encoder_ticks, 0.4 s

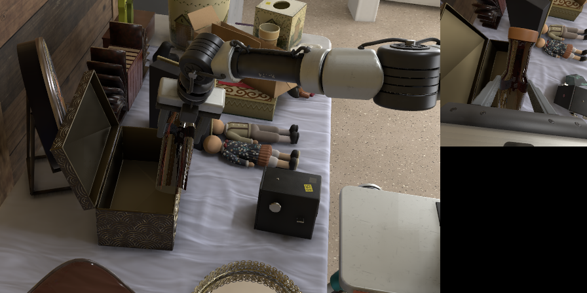R joints -50 79 -74 74 -124 -58 67, 670 53 223, 22 -38 -90, -97 -18 -16, 68. Torso joints 287. Camera 463 1120 988, 9 -80 -59, -99 -16 7
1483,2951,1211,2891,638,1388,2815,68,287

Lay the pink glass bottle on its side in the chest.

1710,2928,1356,2725,773,1363,2700,58,287
